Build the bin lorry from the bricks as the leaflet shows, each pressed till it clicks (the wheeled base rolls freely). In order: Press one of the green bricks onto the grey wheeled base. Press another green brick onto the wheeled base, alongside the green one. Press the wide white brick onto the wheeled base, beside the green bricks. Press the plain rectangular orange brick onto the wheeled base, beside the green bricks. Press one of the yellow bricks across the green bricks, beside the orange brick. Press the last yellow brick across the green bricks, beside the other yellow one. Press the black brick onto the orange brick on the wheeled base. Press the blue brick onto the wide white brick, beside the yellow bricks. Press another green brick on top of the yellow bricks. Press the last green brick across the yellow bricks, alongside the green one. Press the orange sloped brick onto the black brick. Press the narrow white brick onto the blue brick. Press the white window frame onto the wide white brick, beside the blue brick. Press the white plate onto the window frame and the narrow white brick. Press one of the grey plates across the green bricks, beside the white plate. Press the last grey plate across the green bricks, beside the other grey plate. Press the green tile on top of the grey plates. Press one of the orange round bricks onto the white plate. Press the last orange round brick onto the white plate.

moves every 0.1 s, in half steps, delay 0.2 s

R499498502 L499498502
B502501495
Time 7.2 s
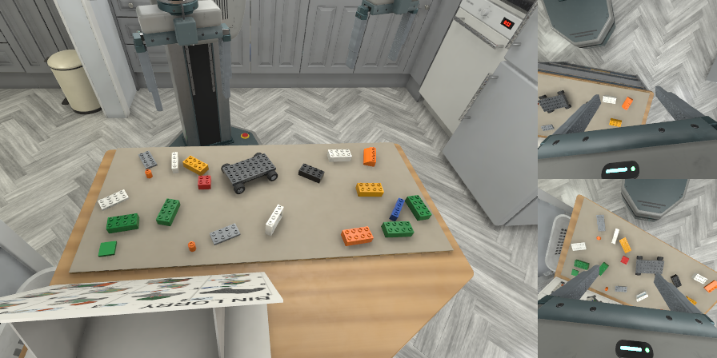C548 R469590381500600500592500540128e385535386 L576592438500600500592500540128e609538516

B507504482
B515507463
B522510447
B527511436
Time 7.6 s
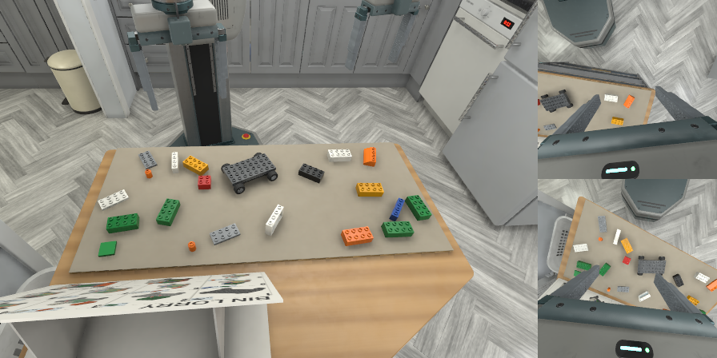C548 R465590379500600500593500537128e383535386 L575592433500600500593500537128e610538512

B529512432
B528511432
B524510439
B519508452
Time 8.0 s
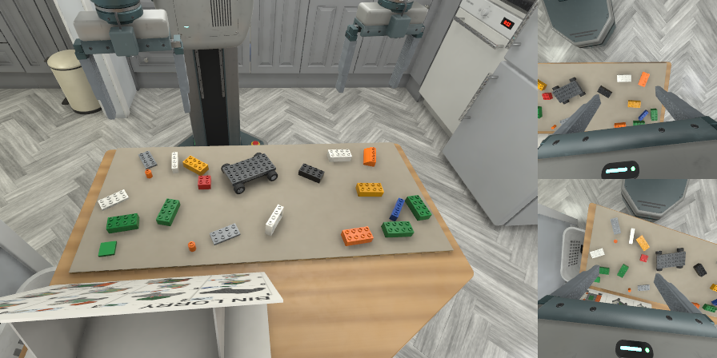C548 R447590369500600500598500520128e368535391 L564593402500600500598500520128e612538476

B512506470
hold
hold
hold
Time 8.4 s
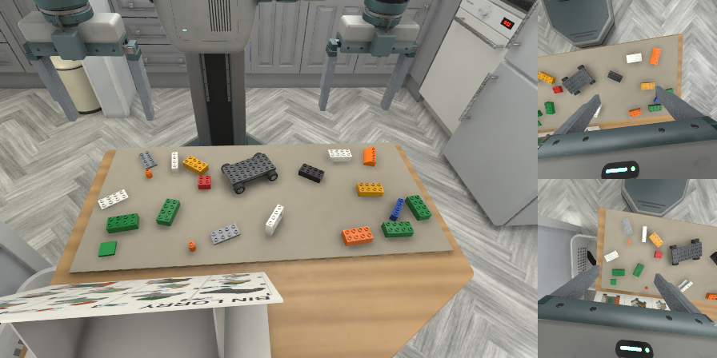C548 R433590365500600500600500508128e355535397 L553592384500600501600500508128e610538448

hold
hold
hold
hold
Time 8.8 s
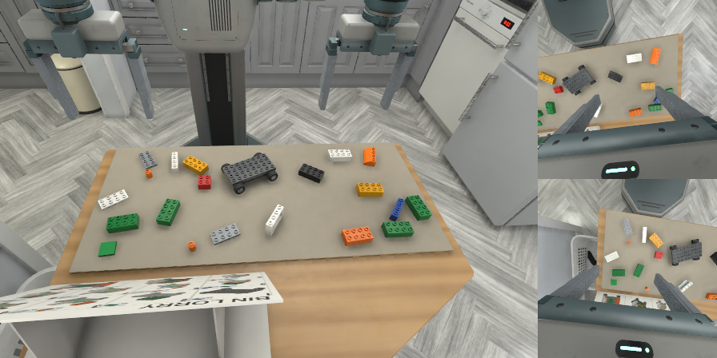C548 R433590365500600500600500508128e355535397 L553592385500600500600500508128e610538447

hold
R509510495500512500460 L511504486500492500460
R521522484500526500460 L527510468500480500460
R532536474500550500460 L540518448500454500465
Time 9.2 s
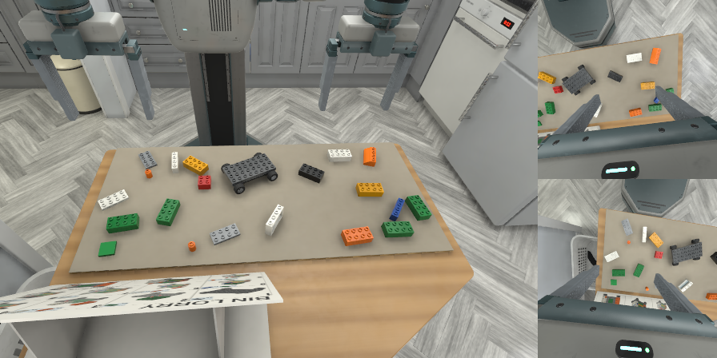C548 R433590365500600500600500508128e355535397 L553592384500600500600500508125e610538447

R537542471500570500487 L548522438500430500500
R536546472498588499500 L549524437498410499500
R534550474498598499500 L548524441498400499500e488504480
R530554476498604499500 L543524447498396499500e488504480
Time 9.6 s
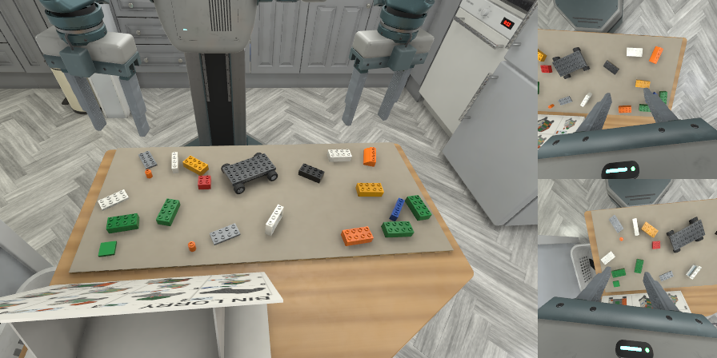C548 R438596361500600501598500480076e360537394 L560595376499600501594500534075e609539445

R530556476498606499500 L541524451498394499500e487502479
R528562479500606500500 L539524452498394499500e487504479
R528568479500604500500 L537526455498394499500e487506479
R526580480498604499500 L534528455498392499500e483506473
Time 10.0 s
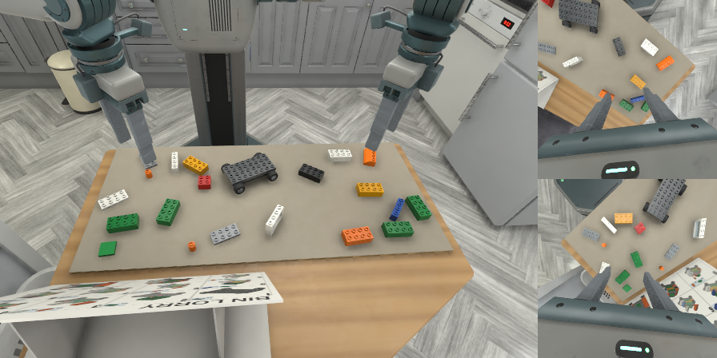C548 R444605356500600500571500429076e365540392 L567600367499600501559500581075e607540442

R524590481498600499500 L531530459498392499500
R521604484498592499500e528548484 L531532459498392499500
R516612487498580499500e528556484 L530532460498394499500
R512610492498560499500e523554488 L530536463498394499500
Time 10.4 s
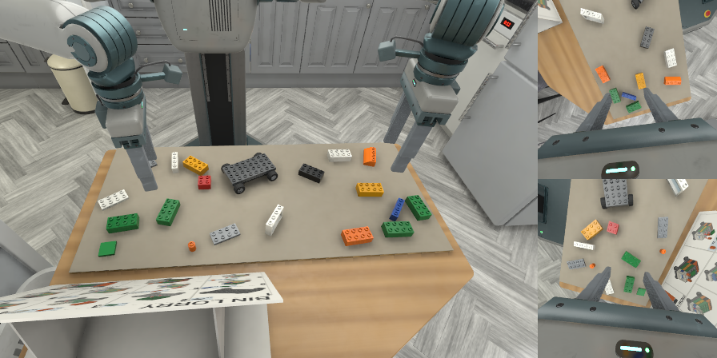C548 R448618353500600500520500402076e370544389 L573605359500600500502500600075e605541439

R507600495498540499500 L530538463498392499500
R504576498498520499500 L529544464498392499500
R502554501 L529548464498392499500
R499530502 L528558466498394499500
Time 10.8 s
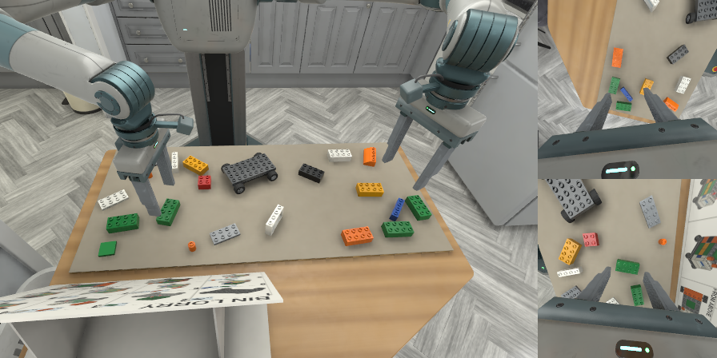C548 R450636351500600500487500401076e374553387 L579611353500600500444500583075e603543436

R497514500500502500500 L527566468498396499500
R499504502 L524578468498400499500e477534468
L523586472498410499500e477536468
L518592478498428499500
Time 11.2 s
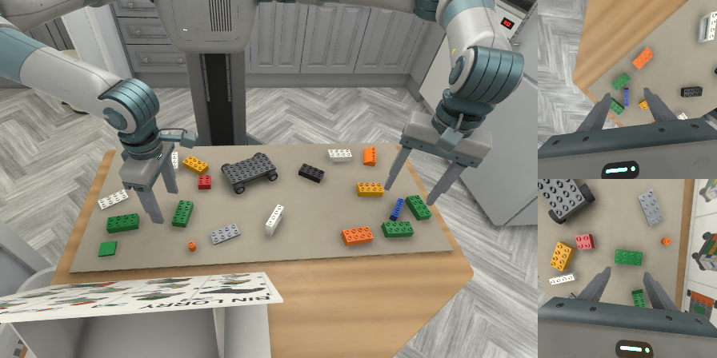C548 R451642351500600500484500401076e375557387 L583621347500600500407500537075e600547431

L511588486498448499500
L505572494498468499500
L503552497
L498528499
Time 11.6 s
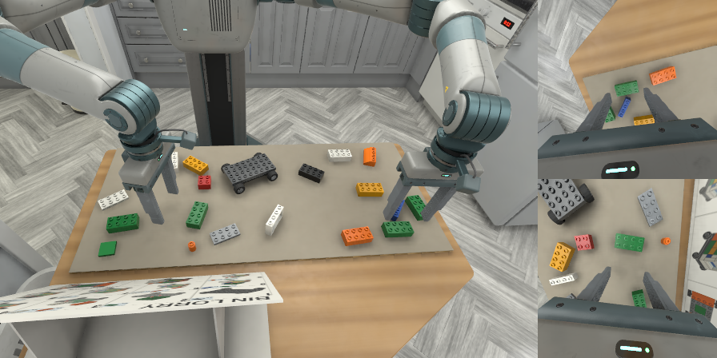C548 R451642351500600500484500401076e375557387 L586636343500600501400500498075e597553427

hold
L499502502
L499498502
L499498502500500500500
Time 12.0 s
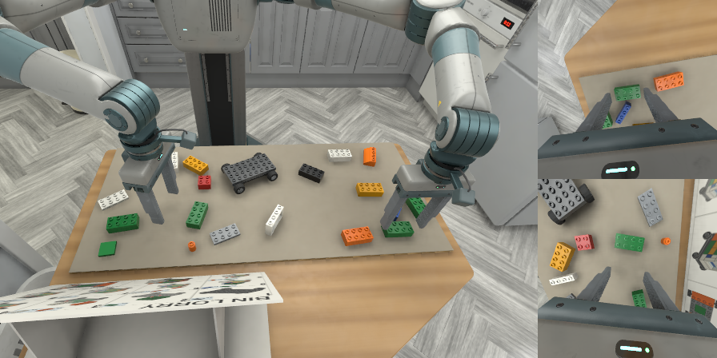C548 R451642351500600500484500401076e375557387 L587642343500600500400500493075e597557426

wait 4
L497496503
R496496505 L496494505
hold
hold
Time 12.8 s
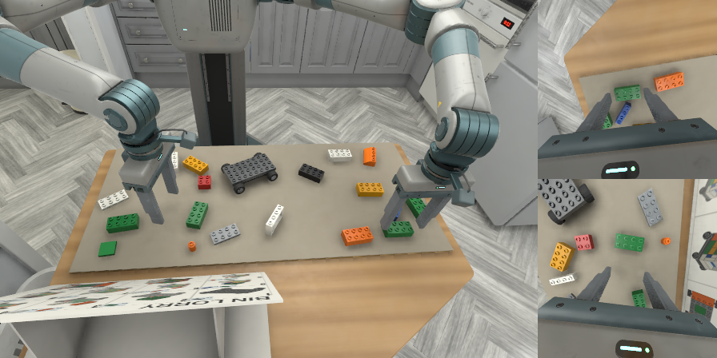C548 R451642351500600500484500401076e375557387 L587642343500600500400500493075e597557426

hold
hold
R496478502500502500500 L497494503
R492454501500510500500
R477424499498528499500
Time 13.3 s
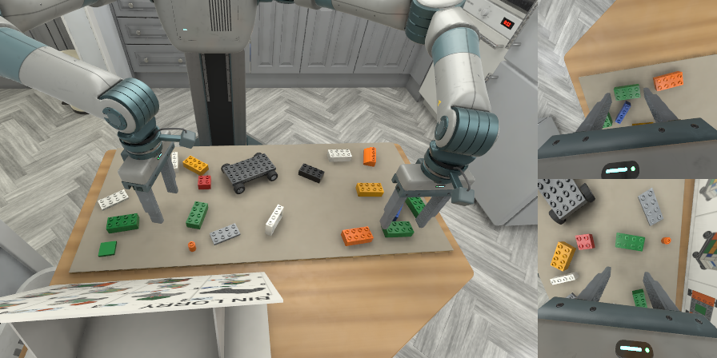C548 R450642351500600500484500401076e374557387 L586642343500600500400500493075e597557426

R463408498500550500500
R445408494500572500500 L497496503
R434420492500588500500
R424438492500596500500
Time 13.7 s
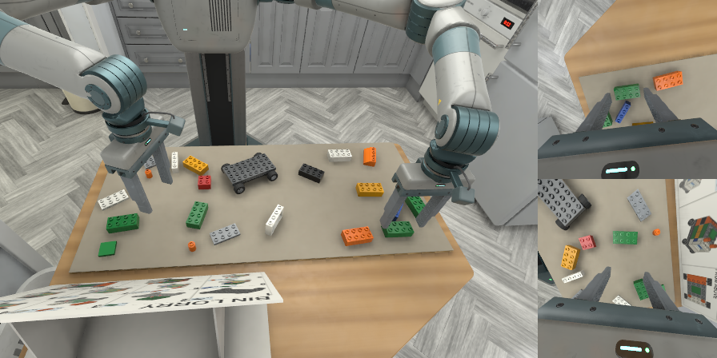C548 R447630351500600500467500406076e371551388 L586641343500600500400500493075e597556427

R418450490500598500500e446466525
R415462490500594500500
R415468490500586500500
R420476491500572500500
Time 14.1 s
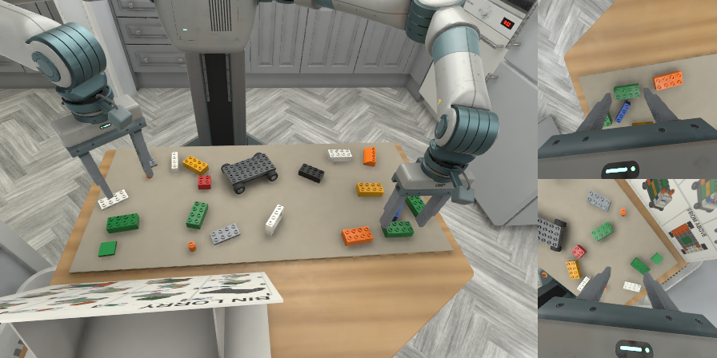C548 R435620349500600500424500436076e362545392 L586641343500600500400500493075e597556427

R424482492500556500500
R438488493500538500500
R451492496500522500500
R470494499
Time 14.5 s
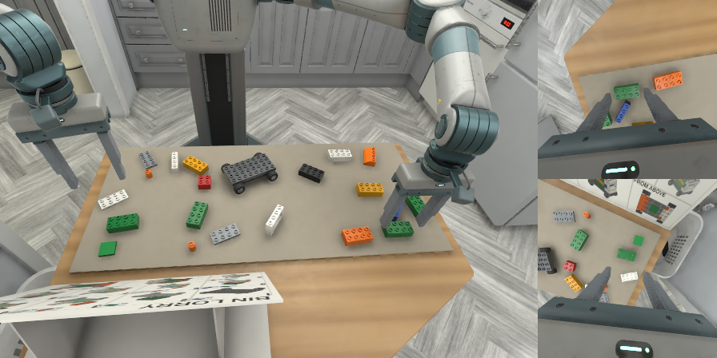C548 R422616347501600499404500471076e353541396 L586641343500600500400500493075e597557427

hold
hold
hold
hold
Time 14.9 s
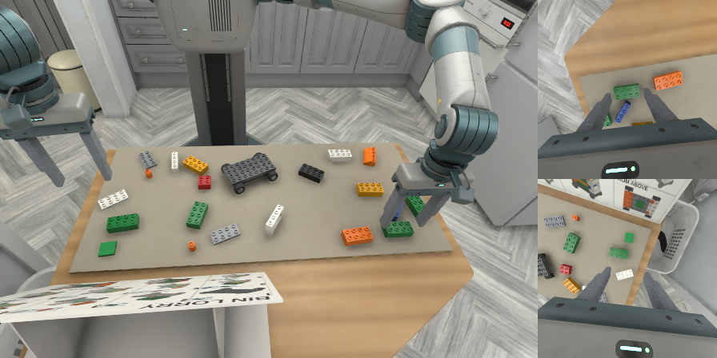C548 R417616347500600500403500477076e349541399 L586641343500600500400500493075e597557427

L500506503
L500516503
L500530503
L500538503
L497530503
L497518503500500500460
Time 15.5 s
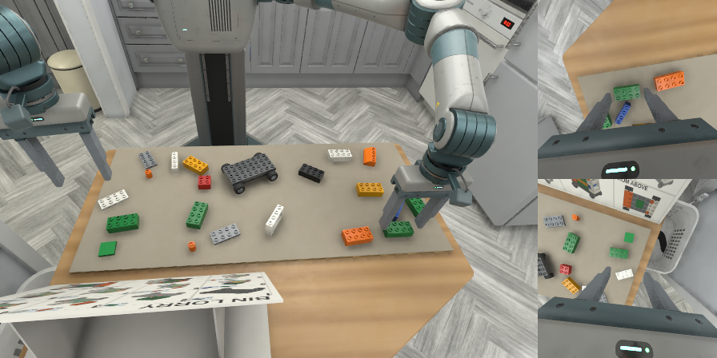C548 R417616347500600499403500477076e349541399 L586643343500600500400500493075e597558426

R499498502 L499504502500500500460
L499498502500500500460
L499498502500500500490
L499494502500500500490
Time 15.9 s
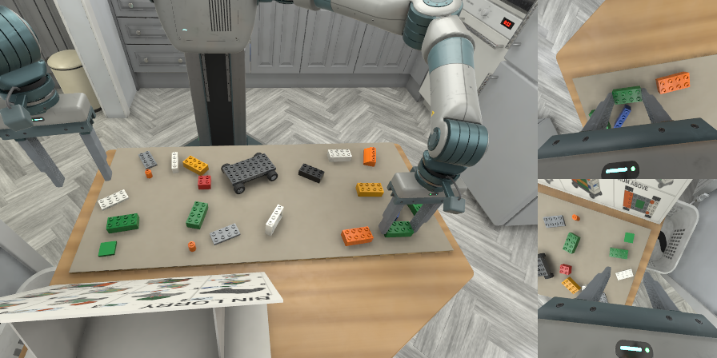C548 R417616347500600499403500477076e349541399 L586648343500600500400500493062e597560426

L496472505500500500490
L486446507500498500500
L454420522499494502500
L416410537500488500500
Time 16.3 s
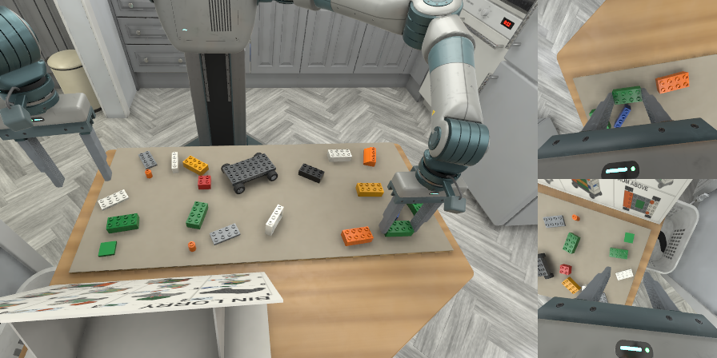C548 R417616347500600500403500477076e349541399 L586646343500600501400500493062e597560426

L377416555500482500500e507444514
L353432566502480501500e499448507
L337452573502478501500
L330466578502476501500
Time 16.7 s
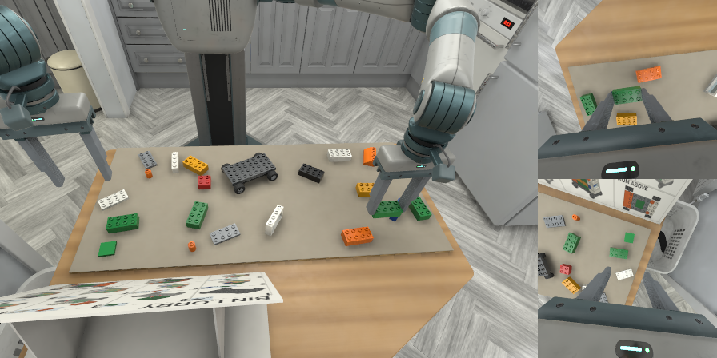C548 R417615347500600500403500477076e349541399 L573633349500600499401500486062e599552429

L327478578502474501500
L324486578502474501500
L324496578503474503500e445480450
L324504578503476503500
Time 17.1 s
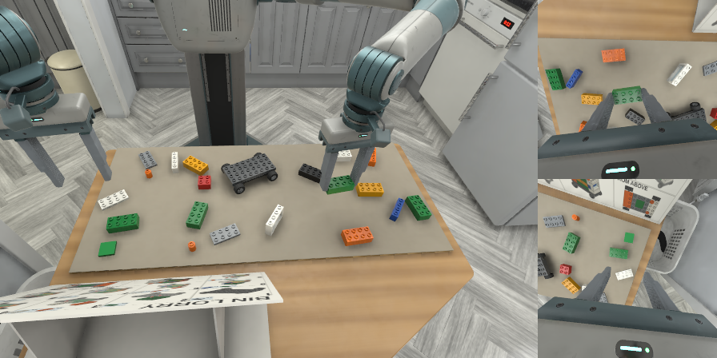C548 R417616347500600500403500477076e349541399 L546627361501600499404500473062e598545429

L331514576502476501500
L341524571502478501500
L363536563502480501500
L388542551502484501500
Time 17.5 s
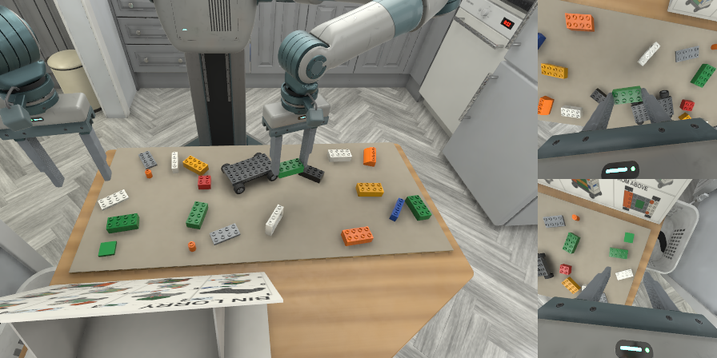C548 R417616347500600500403500477076e349541399 L518628373501600500408500460062e588542421

L424542536
L455538523502494501500e465518474
L478524511
L491514505499498502500
